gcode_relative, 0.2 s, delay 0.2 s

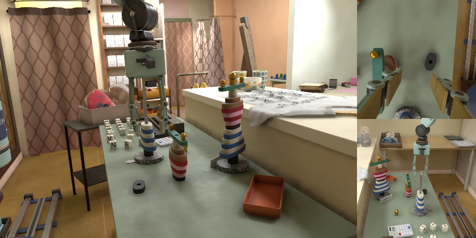R 677 -465 202, 1 -1 -100, -99 12 -2, 65. Base. Camera 503 -1323 416, 29 93 -22, 95 -31 -4

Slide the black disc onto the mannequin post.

G91 G1 X-14.1 Y-2.9 Z-41.0 A0.1 B0.0 C-2.1 S65.4
